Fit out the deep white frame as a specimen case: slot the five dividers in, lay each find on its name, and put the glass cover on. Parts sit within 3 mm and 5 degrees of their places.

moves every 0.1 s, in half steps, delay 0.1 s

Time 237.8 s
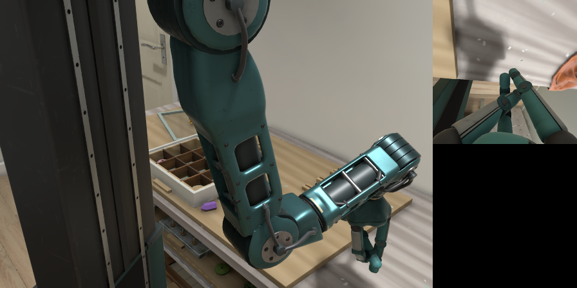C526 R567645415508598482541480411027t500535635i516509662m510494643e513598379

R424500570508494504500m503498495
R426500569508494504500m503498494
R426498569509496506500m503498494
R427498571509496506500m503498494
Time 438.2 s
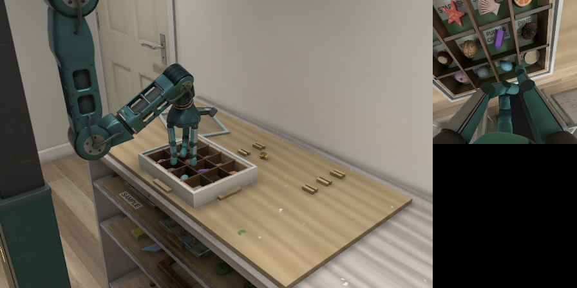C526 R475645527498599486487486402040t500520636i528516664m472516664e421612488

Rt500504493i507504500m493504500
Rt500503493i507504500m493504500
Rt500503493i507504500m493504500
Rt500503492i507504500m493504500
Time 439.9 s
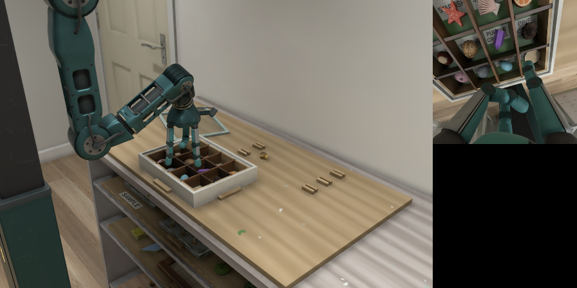C526 R475645527498599486487486402069t500529606i543525664m458524664e421612488

R548490532499478498500t500500501i507504499m493504499
R565488543497470499500i507504499m493504499
R570486547497468499500i507504498m493504499
R573486547497468499500i507504498m493504498
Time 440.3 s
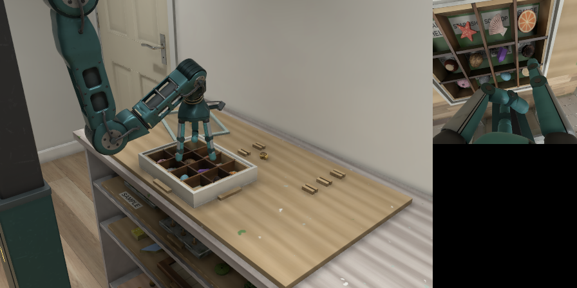C526 R485643533502599484503484401078t500529606i550529663m453527663e433611495

R573486547497466499500i507504498m493504498
R571486548499466498500i507504498m493504498
R570486547499468498500i507504498
R572486546497468499500i507504498m493504498
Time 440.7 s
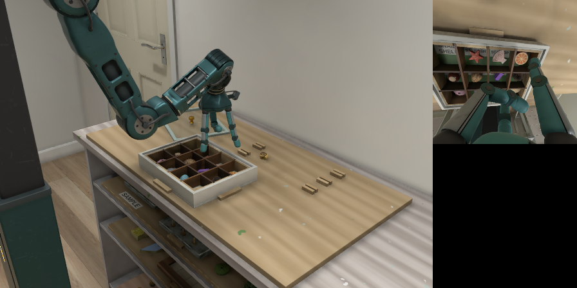C526 R501640544506598483527482406083t500529606i553531662m449529663e450606506

R573484547496466498500i507504498m493504498
R571484548498466497500i507504498m493504498
R570486547499468498500i507504498m493504498
R569486545499468498500t500500497i507504498m493504498
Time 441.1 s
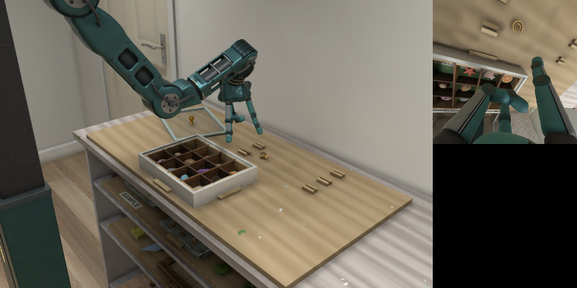C526 R517637554511598483550479416088t500529606i557533661m446531662e466595516

R564488541499470498500t500499497i507504497m493504498
R556490537499474498500t500499497i507504497m493504498
R540492526499482498500i507504497m493504498
R525496515499488498500m493504497
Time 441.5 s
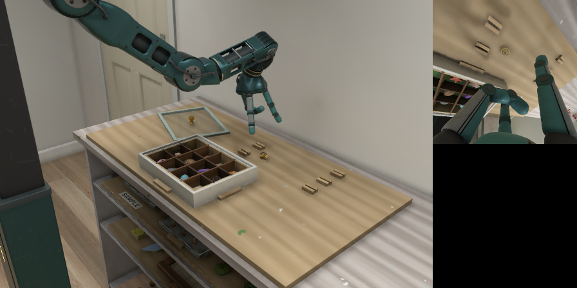C526 R532634563516598484568478430096t500528603i563536659m440534660e479580525

Ri507504497m493504497
Rt500500501i507504497m493504497
Rt500501501i507504497
R500500500t500501502i507504497m493504497
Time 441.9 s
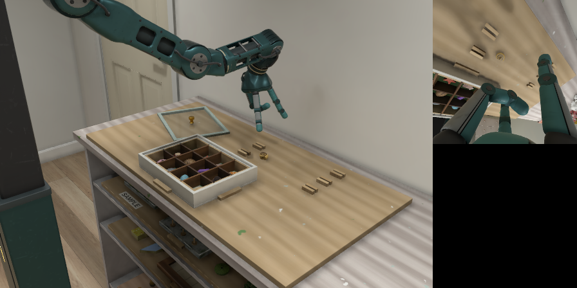C526 R535634565517597485571477434103t500528603i568539657m437537659e482575527

Rt500501500i507504496m493504497
Rt500499498i506504496m493504497
Ri507504496m493504497
Rt500499498m493504497
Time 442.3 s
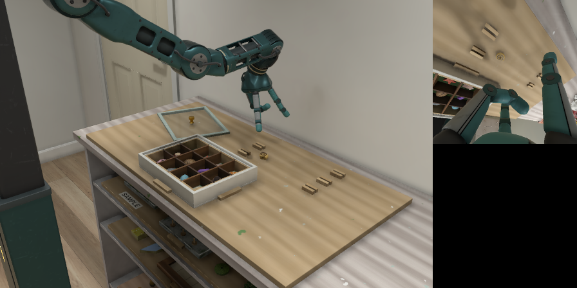C526 R535634565517597485571477433112t500529603i573542655m431540657e482575527

Ri507504496m494504496
R500508500i506504496m494504496e502508499
R500524500m498501498e502524499
R500540500m503499501e502536499
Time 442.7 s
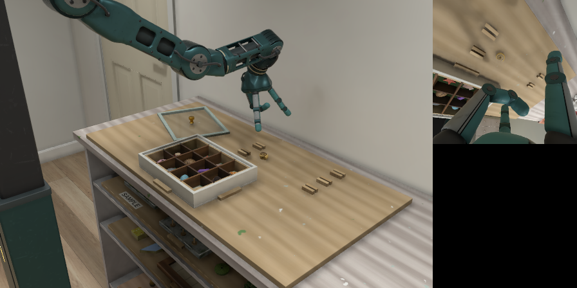C526 R535634565517597485571477433121t500528601i579545652m424544653e482575527

R500550500t500500501m505497502e500538500
R500546500m506497502e500536500
R500536500t500500502e502534499
R500532500t500501502m505497501e502534499
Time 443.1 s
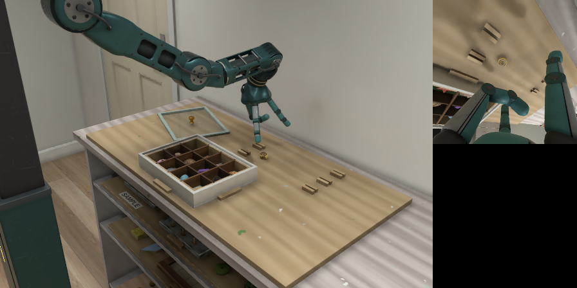C526 R535644565517597485571477433119t500528602i579545652m428542654e482583527

R500532500m505497501e502536499
R500534500m505497501e502538499
R500528500t500499498m505497501e500538500
Rt500499497m505497500e502526499
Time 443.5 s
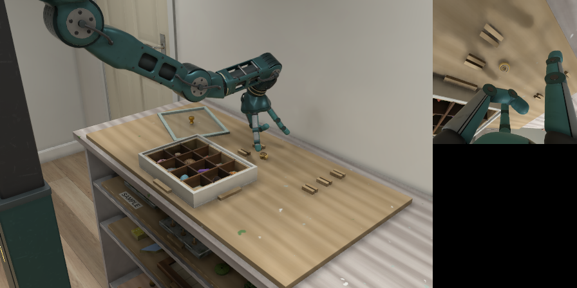C526 R535652565517597485571477433114t500529604i579545652m434538655e482591527

Rm505497500
Rm505497500
Rm505497500
R500502500m505497500
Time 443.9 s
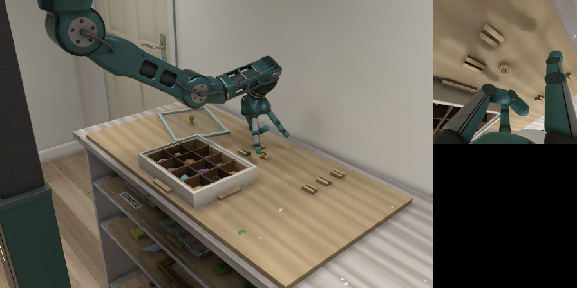C526 R535653565517597485571477433109t500528601i579545652m440535656e482595527

Rt500500501i506504496m502499498
Rm505497499
Rt500500501i503501498m505497499
Rt500500501i499499501m507496499
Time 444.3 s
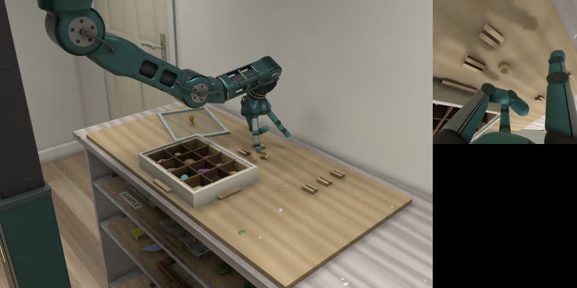C526 R535653565517597485571477433108t500528602i582547649m445532654e482595527

Rt500501502i496498502m506496499
Ri495497502m506497498
Ri496498502
Rt500499498i494497502
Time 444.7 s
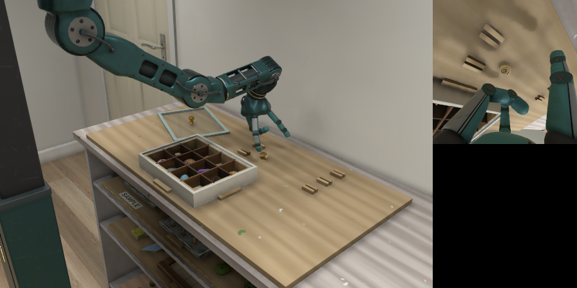C526 R535653565517597485571477433100t500529604i579546651m453527653e482595527

Rt500499497i493496503
hold
Ri494496502
Ri495497501
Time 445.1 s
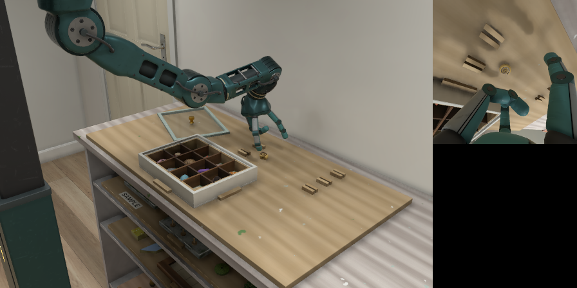C526 R535653565517597485571477433092t500528601i572542654m455526652e482595527

Ri495497501
Rt500500501i503502497
Ri495497500
Rt500500501i494496501
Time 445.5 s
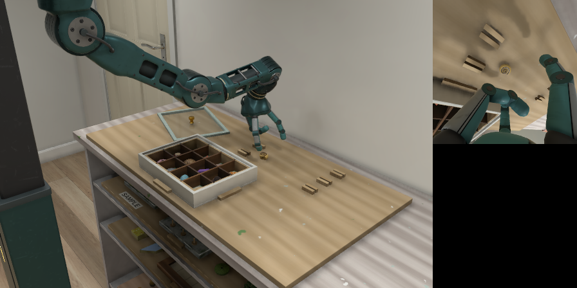C526 R535653565517597485571477433088t500528601i567539655m455526652e482595527

Rt500500501i491495502
Rt500501502i492495501
hold
Rt500501502i495497499
